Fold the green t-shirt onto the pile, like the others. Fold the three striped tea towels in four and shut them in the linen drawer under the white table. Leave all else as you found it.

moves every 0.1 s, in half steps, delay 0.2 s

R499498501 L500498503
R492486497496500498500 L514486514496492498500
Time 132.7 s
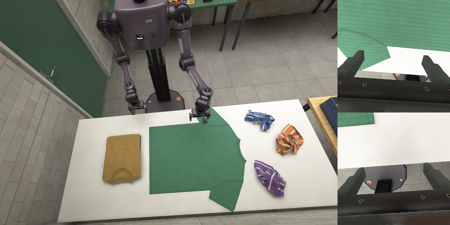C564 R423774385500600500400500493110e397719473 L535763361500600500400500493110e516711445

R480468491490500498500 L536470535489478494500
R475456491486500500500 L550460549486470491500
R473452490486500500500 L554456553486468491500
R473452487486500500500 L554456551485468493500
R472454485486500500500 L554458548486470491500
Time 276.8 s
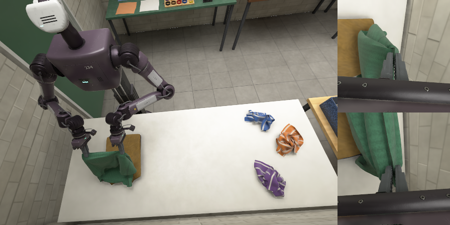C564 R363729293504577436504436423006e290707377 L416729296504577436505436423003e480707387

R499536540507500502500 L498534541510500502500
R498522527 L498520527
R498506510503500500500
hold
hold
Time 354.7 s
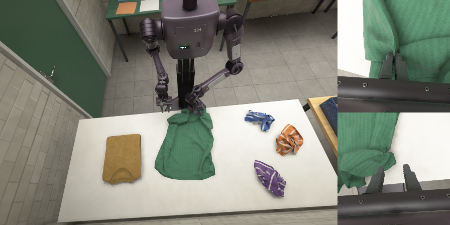C564 R475767380502595469400500496036e456708485 L541798385537591481407537495004e595715434

hold
hold
L501494501500500503507
L507468502498500513500
L514440503495502521507
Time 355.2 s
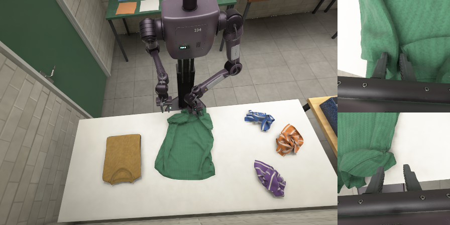C564 R475768380501595469400500496036e456708485 L541799385538591481407538495022e594715434

L518428505494502525500
L523428503494500525500
L537442501494500520500
L548458501494502514500
L554466501494500511500
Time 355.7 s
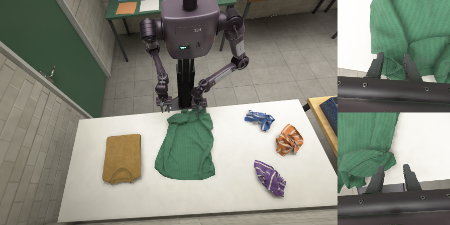C564 R475768380501595469400500496036e456708485 L544784385520595477402519495036e607712445

L555466500494500511500
L554466501494500511500
L555466503496500510500
L555464500496500510500
L552468500494500508500
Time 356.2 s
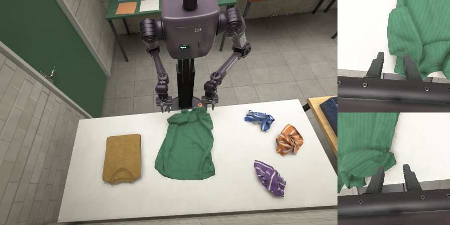C564 R475768380501595469400500496036e456708485 L559774385508596472400506495036e612708469

R499500501 L535482502496500504500
hold
hold
hold
hold
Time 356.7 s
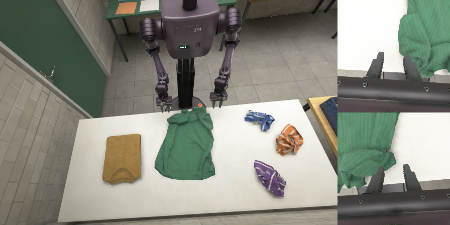C564 R475768381501595469400500496036e456708484 L569768385501595469400500496036e598706487

hold
B503499500
B511496500
B523492500
B534488500
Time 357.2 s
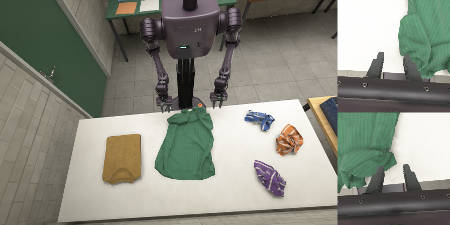C564 R475767380501595469400500496036e456708484 L569768385501595469400500495036e599706486

B543486500
B549484500
B551483500
L500498503 B549483500
B545485500
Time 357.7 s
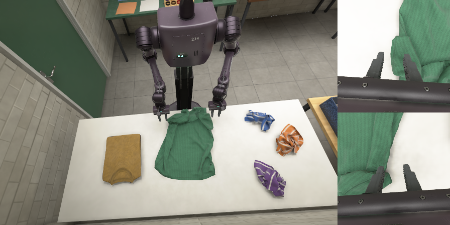C564 R469768360501595469400500496036e450708464 L564768364501595469400500495036e594707466

B538487500
L501498507 B528490500
B517494500
hold
hold
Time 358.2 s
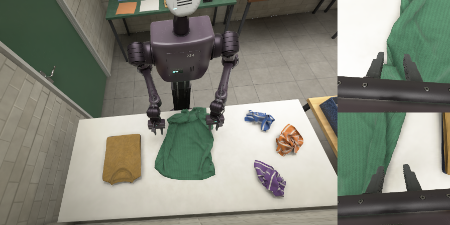C564 R462768336502595470400500496036e443708441 L557768340502595469400500495036e587706443

hold
hold
hold
hold
hold
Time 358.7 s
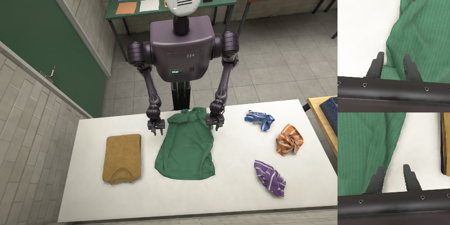C564 R462767336501595469400500496036e443708439 L557767341501595469400500495036e587706441

hold
hold
hold
R495506474 L499506465
R491514447503500500500 L499514426503500500500
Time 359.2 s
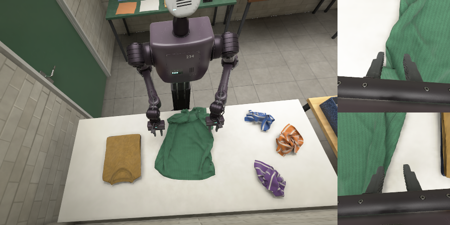C564 R462768335501595469400500496036e443708439 L557768340501595469400500495036e587706441

R491518436 L498516414
R489518436503500500500 L498516414503500500500
R490516440503500500500 L499516418503500500500
R491514445503500500500 L500514422503500500500
R490512446503500500500 L500512422503500500500
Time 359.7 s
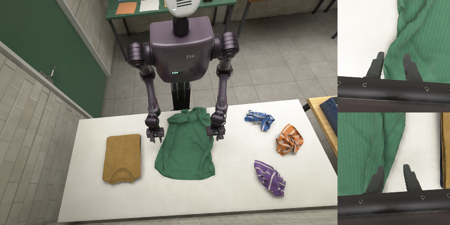C564 R460771322501596471400500496036e449714427 L557771322501596471400500495036e577716426

R490514443 L499514421
R491516442503500500500 L499516421503500500500
R491514442 L499514421503500500497
R491514442 L499512418
R490512446503500500500 L500512425500500500500
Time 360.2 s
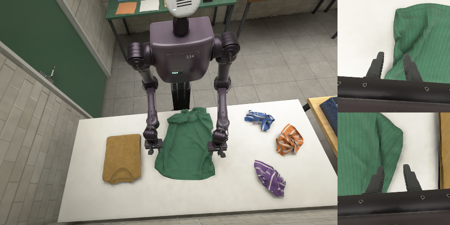C564 R458776305501597474400500496036e454719410 L557776299501597474400500495036e571719402

R494506470 L500506456
R499500493 L500500489500500500500
hold
R500496506
hold
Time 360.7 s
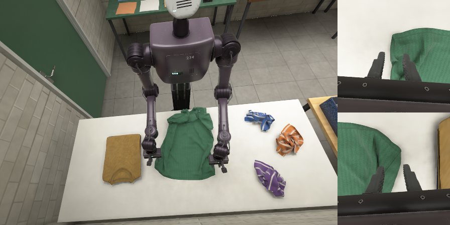C564 R456779294501597477400500495036e455719398 L556779283501597476400500495033e569717386

hold
hold
hold
hold
hold
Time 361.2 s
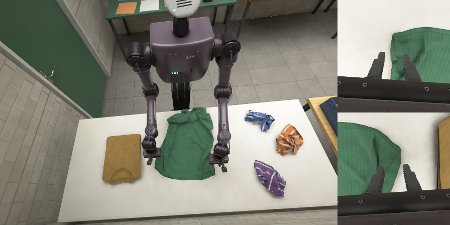C564 R456779294501597476400500495036e455719398 L557779283501597476400500495033e569717386

hold
hold
R501498501 L501498501
hold
hold
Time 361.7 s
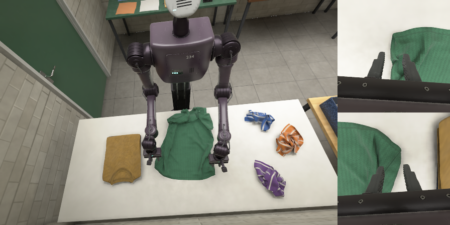C564 R456779294501597476400500495036e455719398 L557779283501597476400500495033e569717386

hold
R503530489 L493530487503500500500
R505562473503500500497 L487562469
R508574465 L482572459504500502500
R508570468503500500500 L484568463504500502500
R505556485 L488554481
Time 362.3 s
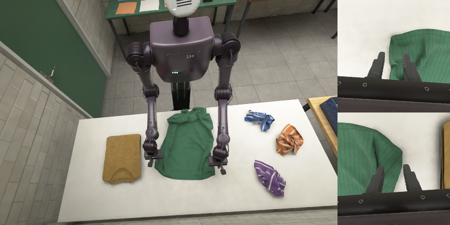C564 R457786292501597477400500495036e456719393 L555786280501597477400500495033e568715380

R501540499 L497540500
R501532507 L500534508
R500530506 L500530506
R500520503 L501518501
L501504499
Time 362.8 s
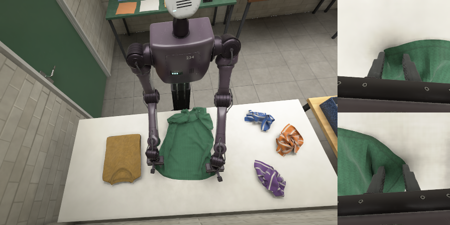C564 R458801287501598479400500496033e457718385 L553801275501598479400500496033e565710369

hold
hold
R500498503
hold
hold
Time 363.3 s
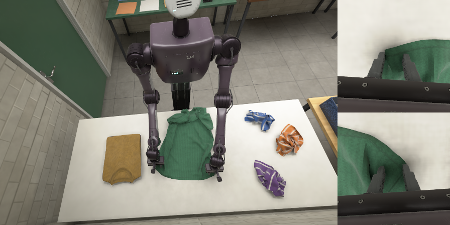C564 R458804287501598479400500496033e457718384 L553804275501598479400500495033e565709367

hold
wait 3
R500498500
hold
hold
hold
